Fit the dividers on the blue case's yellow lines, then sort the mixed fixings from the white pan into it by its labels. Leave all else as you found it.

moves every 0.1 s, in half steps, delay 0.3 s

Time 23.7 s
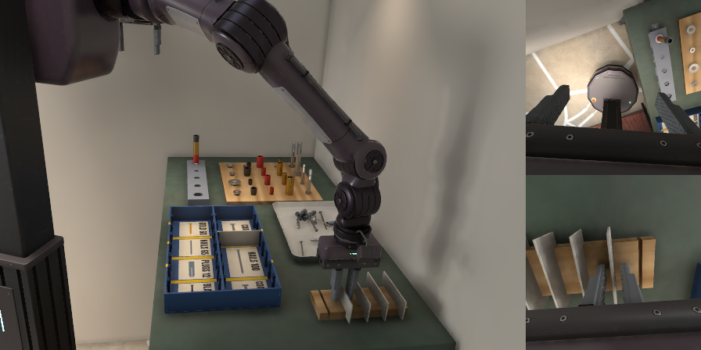C522 R549637435499600500401499484018e497514428 L409546604500600500597500476110e341463574

hold
hold
hold
hold
hold
hold
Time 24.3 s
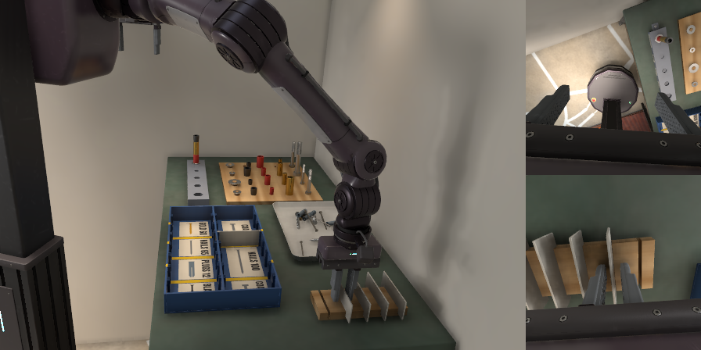C522 R549637435499600500401499484004e497514428 L409546604500600500597500476110e341463574

hold
R498476499
R497452500
R493434499500498500500
R485428502500488500500
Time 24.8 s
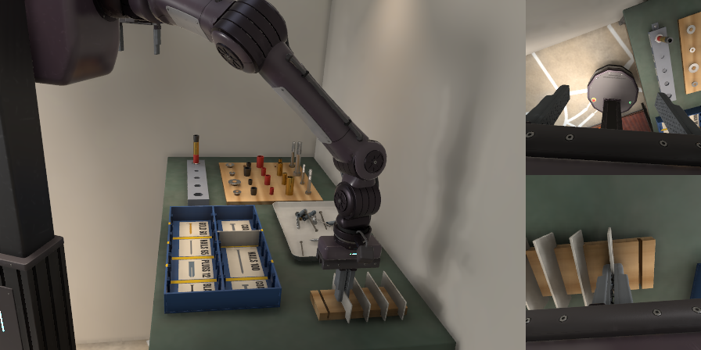C522 R549635435499600500401499484002e496512428 L409546604500600500597500476110e341463574

R458448514503462500500
R429476526502436501500e473456476
R416492530500424500500
R414498531500422500500
R414500531502422501500
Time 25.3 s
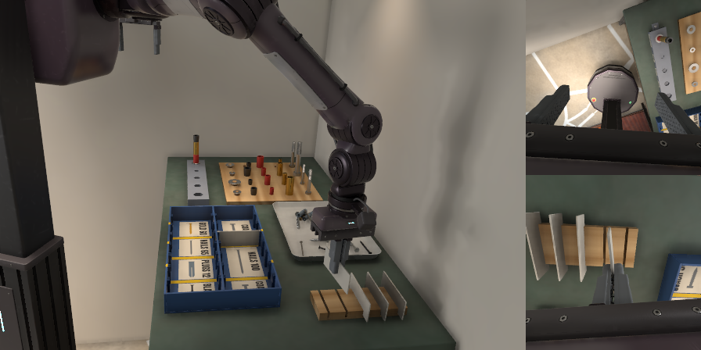C522 R541621438500600500410499457002e490498421 L409546604500600500597500476110e341463574

R416500530502424501500e494468500
R416498530501424498500e508460515
R416498530502422501500e522456527
R416500530502424501500e520470523
R425502528502432501500e517484517
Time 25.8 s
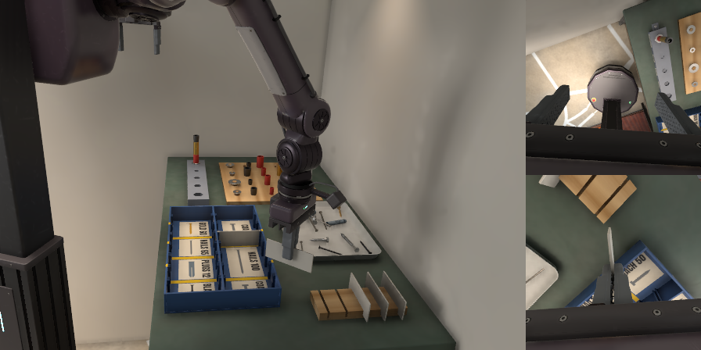C522 R518621447500600500463500407002e488487422 L409546604500600500597500476110e341463574

R447514518500452500500e519504514
R471524506500474500500
R487518502
hold
R498498499500500500500
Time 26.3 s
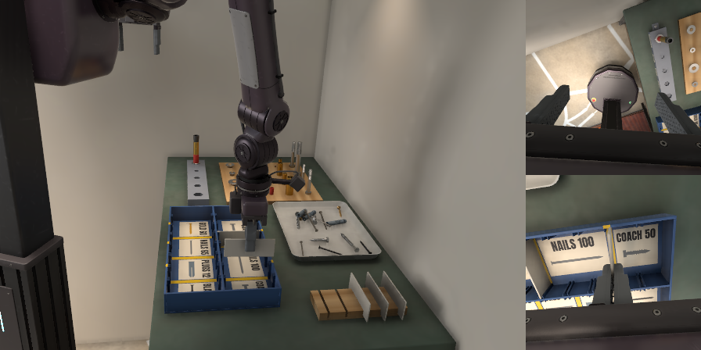C522 R501624453500600500515500401002e494484426 L409546604500600500597500476110e342463573

hold
hold
R497502497
R497506497
R498508499
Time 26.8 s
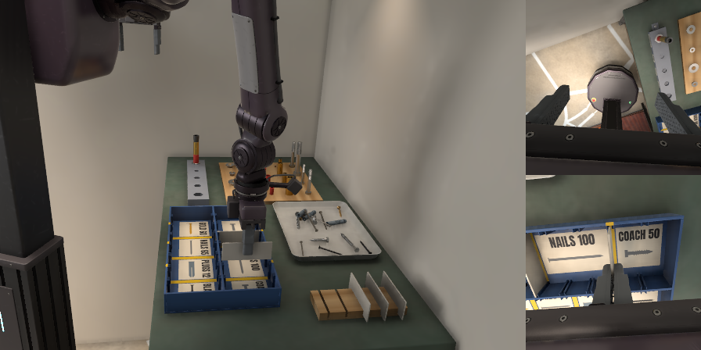C522 R501625453499600500516500401002e494485427 L409546604500600500597500476110e341463573

R498510499
R498510499
R496510499
R497510500
R497508497
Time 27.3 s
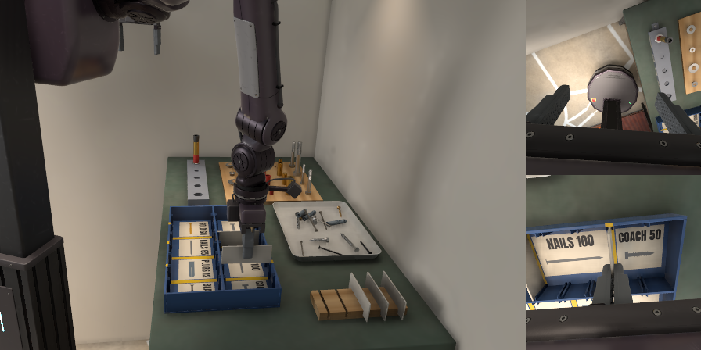C522 R501628453499600500516500401002e496487428 L409546604500600500597500476110e341463573

R497508497
R497510497
R497510500
R497510500
R503508497500500497500e527502529
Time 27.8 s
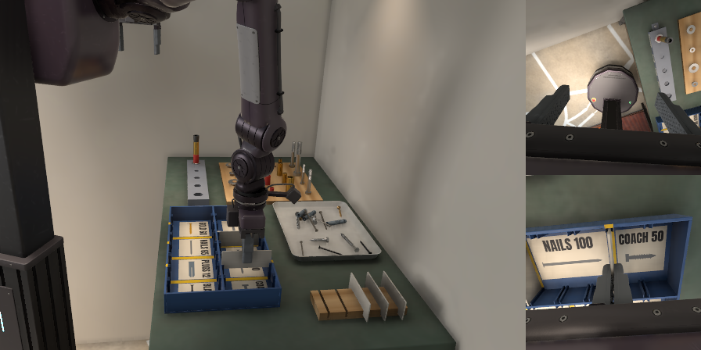C522 R501631453499600500516500401002e497489429 L409546604500600500597500476110e341463573

R503508497e555494567
R496512499500500500500e554498569
R496514499e534510546
R496510499e520508528
R497508497e514510520
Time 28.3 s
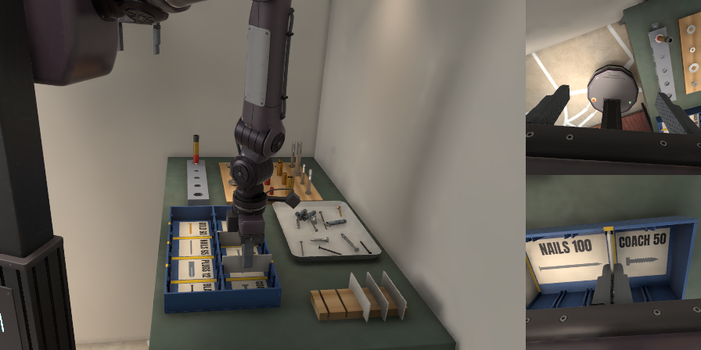C522 R501634453500600500516500401002e506490439 L409546604500600500597500476110e341463573

R497510497e514510520
R497510500e514514523
R497508500e511508518
hold
R498498499
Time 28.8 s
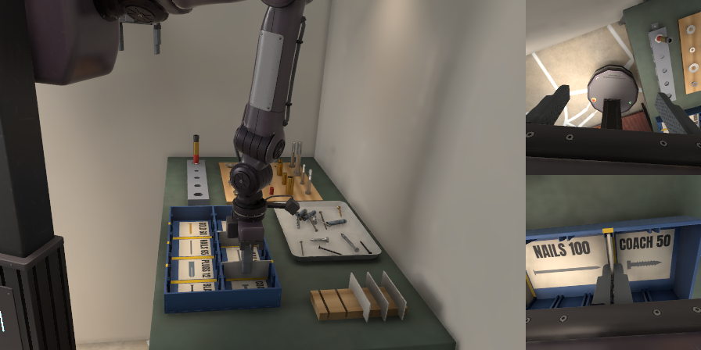C522 R501637453500600500516500401002e511492446 L409546604500600500597500476110e341463573

hold
hold
hold
hold
hold
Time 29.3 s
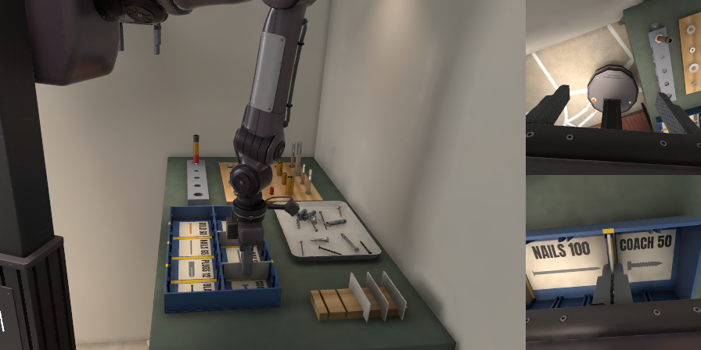C522 R501637453500600500516500401002e511492446 L409546604500600500597500476110e341463573

R496500499500500500516
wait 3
R498498499
hold
R498490499
R498472499e489474488
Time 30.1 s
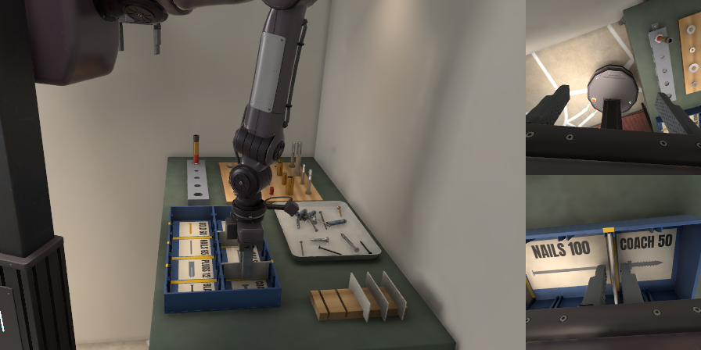C522 R501637453500600500516500401018e511493447 L409546604500600500597500476110e341463573

R500452497500502500500e483452486
R507432495500508500500e475434483
R525434490500522500500e469436481
R557460481500546500500e475464480
R583486475500566500500e485494481
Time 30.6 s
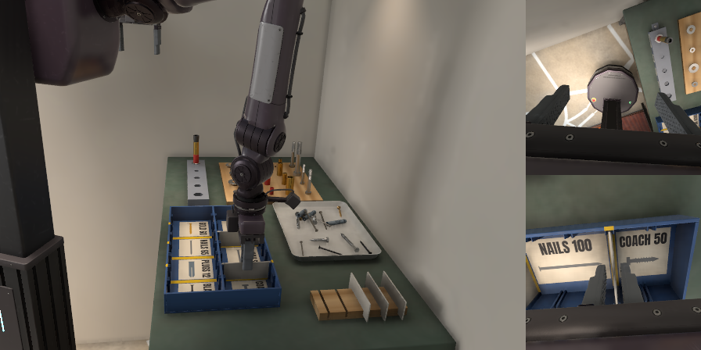C522 R501629453500600499515499401018e507482443 L409546604500600500597500476110e341463573

R594496471501574498500
R594500471501576498500
R592500471500574500500
R589498471500574500500
R589498471500576500500e507534495
